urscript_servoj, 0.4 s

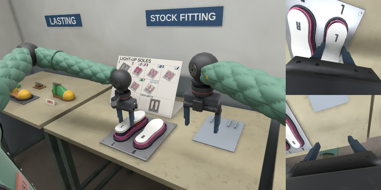R joints 93 35 -88 112 -87 93 -121, 690 -42 163, 0 0 -100, 32 -95 0, 90. L joints 104 65 -112 129 88 -79 84, 593 301 65, -1 0 -100, -35 94 1, 52. Torso joints 598. Base. Camera 190 -419 574, 52 74 -42, 79 -61 -8
servoj([1.6204, 0.6089, -1.5313, 1.9594, -1.5168, 1.6182, -2.1126]) # right
rq_move(46) # right
servoj([1.8070, 1.1319, -1.9507, 2.2465, 1.5388, -1.3829, 1.4600]) # left
rq_move(133) # left
set_torso([0.598])
set_base([0.000, 0.000, 0.0000])

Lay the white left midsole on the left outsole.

servoj([1.6197, 0.6100, -1.5312, 1.9587, -1.5170, 1.6176, -2.1144]) # right
servoj([1.7979, 1.1292, -1.9673, 2.2455, 1.5168, -1.3620, 1.4649]) # left
rq_move(141) # left
